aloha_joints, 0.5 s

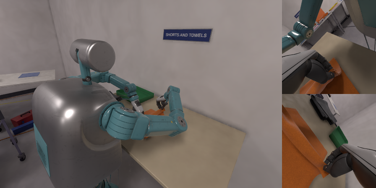R joints 71 20 -49 72 72 -73 -51, 622 -79 904, 24 -3 -97, 12 99 0, 0, tips 17 42 123, 22 57 125, 4 57 125. L joints 98 23 -98 112 92 -46 -10, 375 -47 907, 0 0 -100, 11 99 0, 2, tips 14 -40 123, 20 -57 125, 5 -57 125. Torso joints 254. Base. Camera -155 -526 1438, 69 59 -42, 66 -75 2
[1.719, 0.396, -1.714, 1.950, 1.597, -0.799, -0.172, 0.02, 0.014, -0.040, 0.123, 0.020, -0.057, 0.125, 0.005, -0.057, 0.125, 1.247, 0.346, -0.852, 1.264, 1.257, -1.269, -0.893, 0.00, 0.017, 0.042, 0.123, 0.022, 0.057, 0.125, 0.004, 0.057, 0.125, 0.254, 0.000, 0.000, 0.000]

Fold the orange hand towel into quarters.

[1.681, 0.499, -1.761, 1.983, 1.588, -0.763, -0.262, 0.00, 0.019, -0.066, 0.111, 0.020, -0.039, 0.117, 0.005, -0.048, 0.121, 1.231, 0.264, -0.884, 1.184, 1.210, -1.205, -0.901, 0.00, 0.018, 0.065, 0.111, 0.020, 0.039, 0.117, 0.005, 0.048, 0.120, 0.253, 0.000, 0.000, 0.000]
